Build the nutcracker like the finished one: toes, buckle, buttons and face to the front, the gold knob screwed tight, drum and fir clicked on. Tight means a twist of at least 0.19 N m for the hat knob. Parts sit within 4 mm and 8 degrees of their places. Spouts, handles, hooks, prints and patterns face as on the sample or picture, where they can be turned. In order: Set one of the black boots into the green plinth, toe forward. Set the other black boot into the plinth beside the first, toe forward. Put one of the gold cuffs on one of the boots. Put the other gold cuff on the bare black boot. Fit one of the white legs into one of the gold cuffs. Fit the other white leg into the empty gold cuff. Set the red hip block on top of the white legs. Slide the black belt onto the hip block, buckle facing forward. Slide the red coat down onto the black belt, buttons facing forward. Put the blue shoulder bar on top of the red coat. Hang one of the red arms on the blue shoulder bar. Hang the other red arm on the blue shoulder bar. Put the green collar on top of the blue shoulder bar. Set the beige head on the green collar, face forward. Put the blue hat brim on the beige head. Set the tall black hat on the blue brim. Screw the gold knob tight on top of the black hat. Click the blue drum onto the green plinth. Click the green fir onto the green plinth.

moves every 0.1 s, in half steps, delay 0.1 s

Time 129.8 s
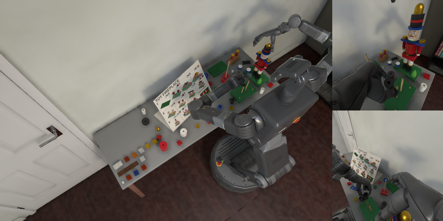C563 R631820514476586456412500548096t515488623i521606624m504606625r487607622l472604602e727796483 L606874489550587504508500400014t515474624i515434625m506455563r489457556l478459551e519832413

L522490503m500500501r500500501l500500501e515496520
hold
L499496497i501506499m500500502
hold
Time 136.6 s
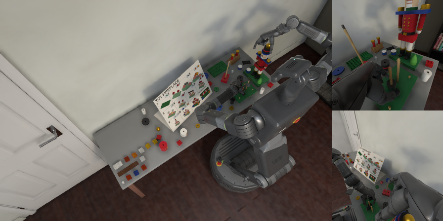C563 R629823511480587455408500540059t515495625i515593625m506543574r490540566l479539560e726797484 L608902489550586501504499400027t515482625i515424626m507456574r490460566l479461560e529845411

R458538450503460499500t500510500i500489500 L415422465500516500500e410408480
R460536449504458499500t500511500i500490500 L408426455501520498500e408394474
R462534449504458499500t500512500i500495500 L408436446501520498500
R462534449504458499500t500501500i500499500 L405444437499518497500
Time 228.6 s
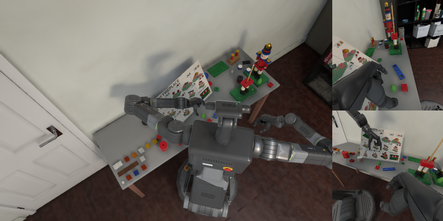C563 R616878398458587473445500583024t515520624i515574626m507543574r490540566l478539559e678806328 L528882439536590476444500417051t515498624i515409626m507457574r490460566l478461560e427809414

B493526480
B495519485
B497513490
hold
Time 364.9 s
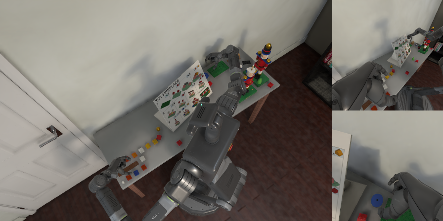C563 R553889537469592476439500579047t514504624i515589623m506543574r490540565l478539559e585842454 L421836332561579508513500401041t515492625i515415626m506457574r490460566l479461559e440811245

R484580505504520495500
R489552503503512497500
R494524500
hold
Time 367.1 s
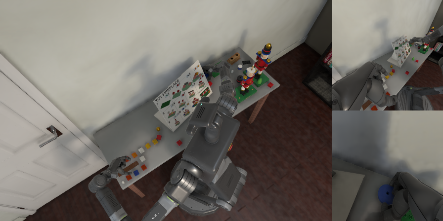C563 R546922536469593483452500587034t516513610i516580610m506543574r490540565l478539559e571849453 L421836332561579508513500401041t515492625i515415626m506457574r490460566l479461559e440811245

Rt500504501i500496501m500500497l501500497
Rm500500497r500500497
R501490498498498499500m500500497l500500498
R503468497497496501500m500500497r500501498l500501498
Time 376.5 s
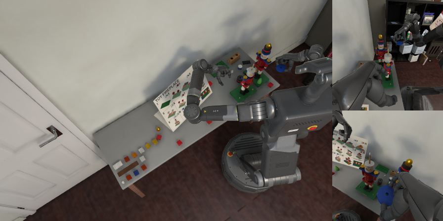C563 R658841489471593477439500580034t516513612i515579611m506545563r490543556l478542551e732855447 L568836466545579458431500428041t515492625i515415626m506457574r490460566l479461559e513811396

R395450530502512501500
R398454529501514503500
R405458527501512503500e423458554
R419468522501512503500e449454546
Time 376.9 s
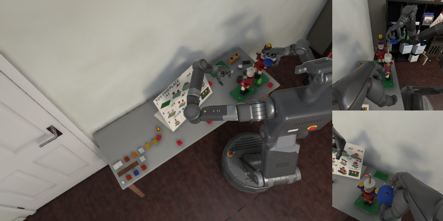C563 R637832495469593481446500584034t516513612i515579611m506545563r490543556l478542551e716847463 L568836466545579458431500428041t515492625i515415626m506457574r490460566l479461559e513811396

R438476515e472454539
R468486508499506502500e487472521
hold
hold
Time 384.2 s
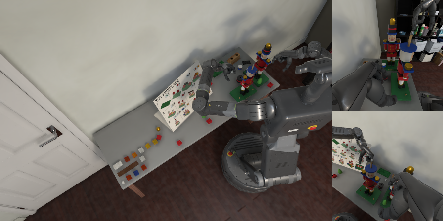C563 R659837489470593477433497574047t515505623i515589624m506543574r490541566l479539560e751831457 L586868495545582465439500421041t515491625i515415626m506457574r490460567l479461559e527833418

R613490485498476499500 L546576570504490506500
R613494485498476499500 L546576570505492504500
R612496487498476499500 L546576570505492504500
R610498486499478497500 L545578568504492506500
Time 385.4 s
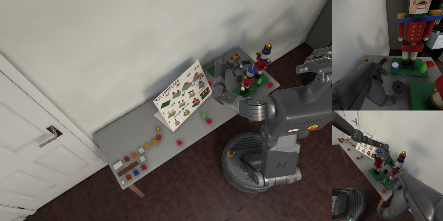C563 R706836484481593468414500551047t515505623i515589624m506543574r490541566l479539560e779811428 L605900525543586474449500414041t515492625i515415626m506457574r490460566l479461559e559844443

hold
hold
R497498497 L498496499
R495498496
hold
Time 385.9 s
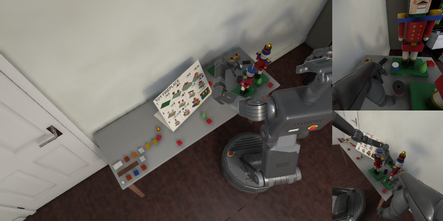C563 R706836484481593468414500551047t515505623i515589624m506543574r490541566l479539560e779811428 L605900525543587474449500414041t515492625i515415626m506457574r490460566l479461559e559844443

hold
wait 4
L515528488
L528558480e520518492
L533568475
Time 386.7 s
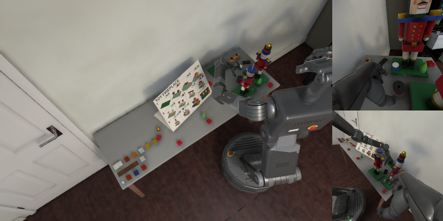C563 R705836484481593468414500551047t515505623i515589624m506543574r490541566l479539560e779811428 L605900525543587474449500414041t515492625i515415626m506457574r490460566l479461559e559844443

L525548483t500498500i500502500
L515530488t500496500i500504500
L509520492i500504500
L504510495t500496500i500504500
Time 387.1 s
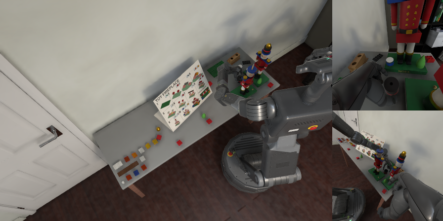C563 R705836484481593468414500551047t515505623i515589624m506543574r490541566l479539560e779811428 L612912521543586474449500414039t515490625i515416626m506457574r490460566l479461559e564848442

L501504496t500497500i500505500
L499500497t500497500i500505500
Lt500497500i500505500
Lt500496500i500505500
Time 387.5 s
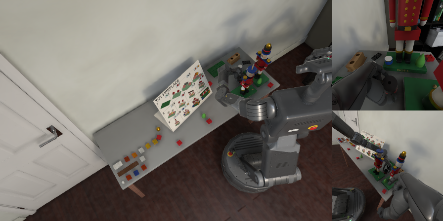C563 R705836484481593468414500551047t515505623i515589624m506543574r490541566l479539560e779811428 L612914521543586474449500414032t515486625i515422626m506457574r490460566l479461559e565848442

Lt500496500i500506500
Lt500496500i500502500
Lt500496499i500505499
Lt500489498i501511498m500500498r500500498l500499498
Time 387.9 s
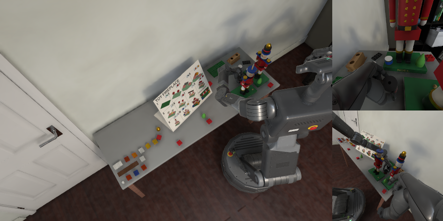C563 R705836484481593468414500551047t515505623i515589624m506543574r490541566l479539560e779811428 L612914521543586474449500414028t515484625i515425626m506457574r490460566l479461559e565848442

L499484497t501484497i502517496m500500497r500500497l500500497
L499462497t501483497i502517496m500500497
L495434496t501482497i502518496m500500497r500500497l501500498
L493412496m500500497r500500497l501499498
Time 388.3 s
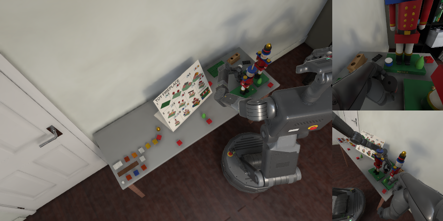C563 R705836484481593468414500551047t515505623i515589624m506543574r490541566l479539560e779811428 L612910521543587474449500414026t515483624i515427625m506456571r490460563l479461556e563848441

L489396494m500500497l501499498
L486388491m500500497r500500497l500500498
L483384488m500500497l500500498e443462494
L482384485
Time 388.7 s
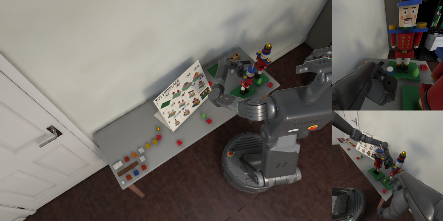C563 R705836484481593468414500551047t515505623i515589624m506543574r490541566l479539560e779811428 L610890520543587475449500414026t515483624i515427625m506456567r490460560l479460554e553844439

L480386483m500500497r500499497l500499498
L479388480
L480386479
L480386477m500499498r499499499l500499499
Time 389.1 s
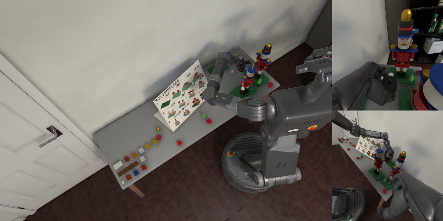C563 R705836484481593468414500551047t515505623i515589624m506543574r490541566l479539560e779811428 L607868517543587475450500414026t515483624i515427625m506456564r490459557l479459552e543836437

L484386472
L487386468
L492388466r500498499
L498390461e473454499
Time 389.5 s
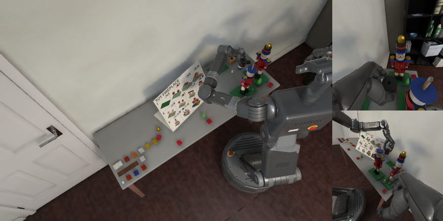C563 R705836484481593468414500551047t515505623i515589624m506543574r490541566l479539560e779811428 L604847511543587475450500414027t515483624i515427625m506455562r490458556l478459551e537829437

L504394455
L506404449
L509422448
L509438453
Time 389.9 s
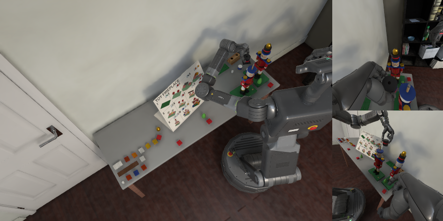C563 R705836484481593468414500551047t515505623i515589624m506543574r490541566l479539560e779811428 L605827503543587475450500414027t515483624i515427625m506455562r490457556l478459551e532820436

L509462467
L503480484
L502494494
hold
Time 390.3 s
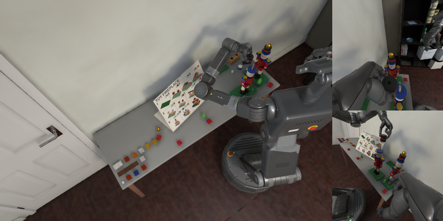C563 R705836484481593468414500551047t515505623i515589624m506543574r490541566l479539560e779811428 L607820497543587475449500414027t515483624i515427625m506455562r490457556l478459551e530817436

hold
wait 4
L513498492497498503500
L530498485496498507500
L540498480495500509500
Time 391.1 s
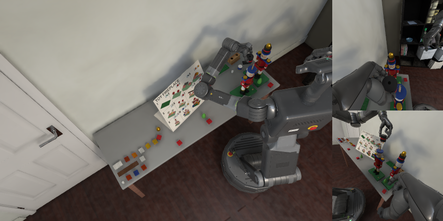C563 R705836484481593468414500551047t515505623i515589624m506543574r490541566l479539560e779811428 L607821497543586474450499414027t515483624i515427625m506455562r490457556l478459551e530817436

L538500481495500509500
L528504484496500507500
L519506487496500505500
L509508492
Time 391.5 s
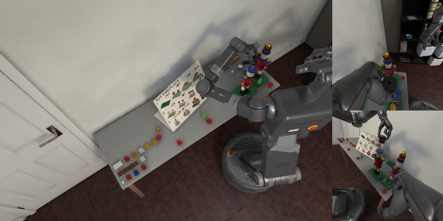C563 R705836484481593468414500551047t515505623i515589624m506543574r490541566l479539560e779811428 L615821494538588471450493414027t515483624i515427625m506455562r490457556l478459551e533816440

L501510496
L499512497
L499512497
L498510499
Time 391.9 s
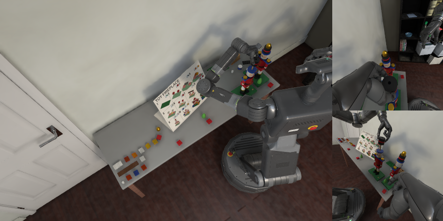C563 R705836484481593468414500551047t515505623i515589624m506543574r490541566l479539560e779811428 L616823493537588470450492414027t515483624i515427625m506455562r490457556l478459551e534817441

L498508499
hold
hold
hold
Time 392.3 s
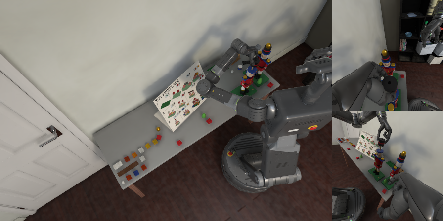C563 R705836484481593468414500551047t515505623i515589624m506543574r490541566l479539560e779811428 L616825493537588470450492414027t515483624i515427625m506455562r490457556l478459551e534818440

L499504497
L500508500
L500512500
L500512500
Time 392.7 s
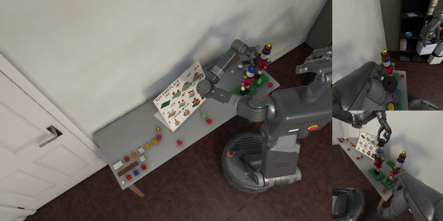C563 R705836484481593468414500551047t515505623i515589624m506543574r490541566l479539560e779811428 L616827493537588470450492414027t515483624i515427625m506455562r490457556l478459551e534818440

hold
L499502497
hold
hold
L495504496504500495500
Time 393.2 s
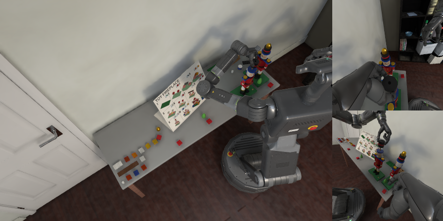C563 R705836484481593468414500551047t515505623i515589624m506543574r490541566l479539560e779811428 L616828493537588470450492414027t515483624i515427625m506455562r490457556l478459551e534819439

L492510493508500490500
L492518493508500488500
L494522494506500489500
L495530496
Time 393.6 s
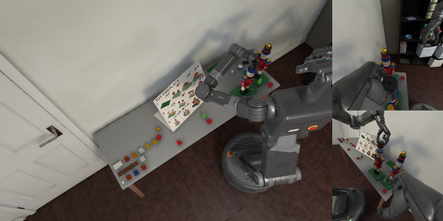C563 R705836484481593468414500551047t515505623i515589624m506543574r490541566l479539560e779811428 L616831493542587474450498413027t515483624i515427625m506455562r490457556l478459551e532822435

L497534497
L498528499
L498518499t500486498i502513498
Lt500495499i501504499
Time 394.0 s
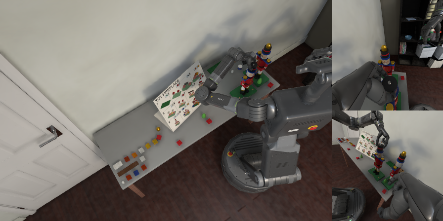C563 R705836484481593468414500551047t515505623i515589624m506543574r490541566l479539560e779811428 L615837493543586474450499414027t515483624i515427625m506455562r490457556l478459551e531825432

Lt500501500i500499500
Lt500502500
Li500499500
Lt500502500i500498500
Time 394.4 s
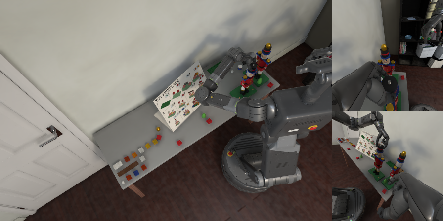C563 R705836484481593468414500551047t515505623i515589624m506543574r490541566l479539560e779811428 L615837493543586474450499414030t514485624i515425625m506455562r490457556l478459551e531826432

Lt501505500i500493500m500500502r500501501l500501501
Lt500507500i500491500m500501506r500501502l501502503
Lt500504500i500493500m500502507r500502506l501502505
Lm500501507r500501504
Lm500500506r500503504
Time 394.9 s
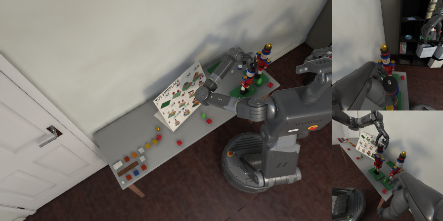C563 R705836484481593468414500551047t515505623i515589624m506543574r490541566l479539560e779811428 L615837493543586474450499414039t515491624i515417625m506457568r490459560l479461554e531826432

Lr500502504l500500502
hold
Lm500500501l500500502
Lm500500501r500499501l500500502
Lr500499501
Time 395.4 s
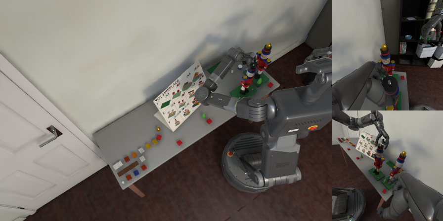C563 R705836484481593468414500551047t515505623i515589624m506543574r490541566l479539560e779811428 L615837493543586474450499414039t515491624i515416625m506457574r490461565l478461558e531826432

L489484501r500499501l500500502
L472460508
L444446504502504501500r500500501
L417450491500508500500
L397464474501510498500
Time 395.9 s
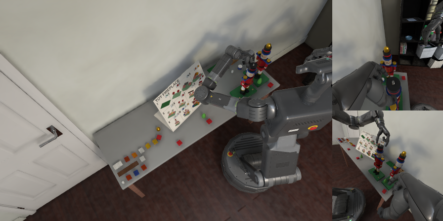C563 R705836484481593468414500551047t515505623i515589624m506543574r490541566l479539560e779811428 L610832494543586474449499414039t515491624i515416625m506457574r490460566l478461560e530823432

L389480459501512498500
L389490446500516500500
L393496441500516500500
L396500438500516500500e460468417
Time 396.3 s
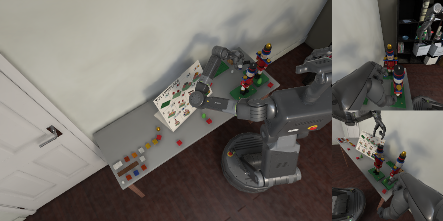C563 R705836484481593468414500551047t515505623i515589624m506543574r490541566l479539560e779811428 L590827487541586471442500418039t515491624i515416625m506457574r490460566l478461560e521818420

L400506439500514500500e464462417
L407508444500514500500
L421506453498510499500
L446504467497508501500
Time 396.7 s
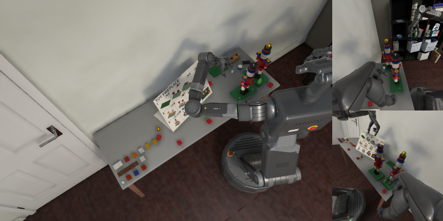C563 R705835484481593468414500551047t515505623i515589624m506543574r490541566l479539560e779811428 L570828475539587468435501424039t515491624i515416625m506457574r490460566l478461560e514811403

L474500483
hold
L502498501500500500500
hold
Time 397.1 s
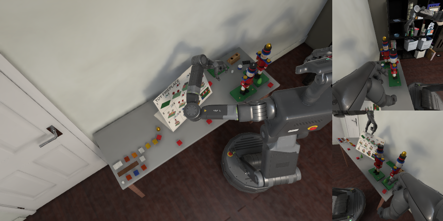C563 R705835484481593468414500551047t515505623i515589624m506543574r490541566l479539560e779811428 L563828470537586466432500426039t515491624i515416625m506457574r490460566l478461560e512808398

hold
B499503501
B498507502
R498498499 B497513504
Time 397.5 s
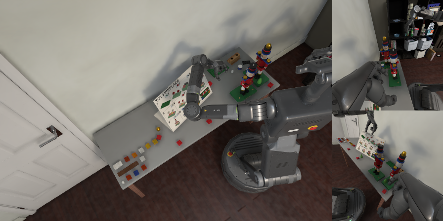C563 R705836484481593468414500551047t515505623i515589624m506543574r490541566l479539560e778811428 L563828470537586466432500426039t515491624i515416625m506457574r490460566l478461560e512808398

B496518506
B495524508
B494529509
B492534511
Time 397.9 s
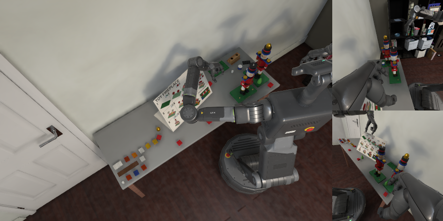C563 R697836483481593467413500550047t515505623i515589624m506543574r490541566l479539560e771811428 L555828467538586466434500425039t515491624i515416625m506457574r490460566l478461560e506808393

B491538513
B490542514
B489546515
B487551516
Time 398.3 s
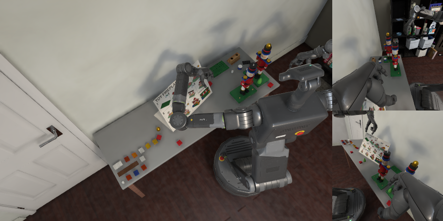C563 R679836479483593467412500547047t515505623i515589624m506543574r490541566l479539560e755811427 L538828458539586468436500423039t515491624i515416625m506457574r490460566l478461560e491808383

B486555518
B486559519
B485562520
B484564521
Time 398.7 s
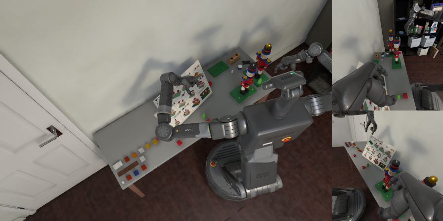C563 R654836472484593466409500542047t515505623i515589624m506543574r490541566l479539560e732811423 L514828444540586470440500420039t515491624i515416625m506457574r490460566l478461560e471808366

B484566522
B484567522
B483570523
B482571523
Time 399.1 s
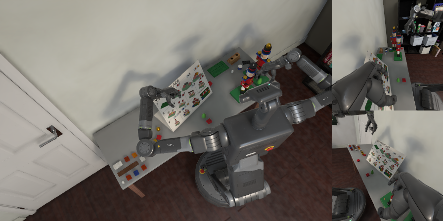C563 R623836461486593465407500537047t515505623i515589624m506543574r490541566l479539560e705811418 L485828425542586472445500416039t515491624i515416625m506457574r490460566l478461560e447808345

B482571523
B482572523
B482572524
B483571524
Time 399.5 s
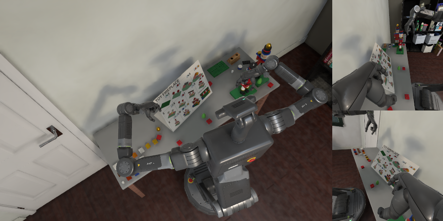C563 R590836448489593464405500530047t515505623i515589624m506543574r490541566l479539560e675811410 L455828403544586475451500413039t515491624i515416625m506457574r490460566l478461560e423808320

B483569523
B483568522
B483566522
B484565521
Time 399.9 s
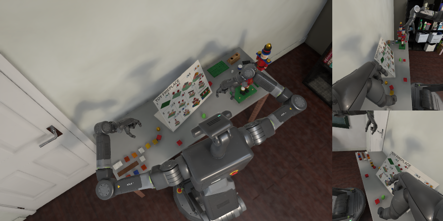C563 R559835433491593463403500524047t515505623i515589624m506543574r490541566l479539560e646811401 L427828379546586478457500410039t515491624i515416625m506457574r490460566l478461560e400808294

B485563520
B486559519
B487555519
B488551517
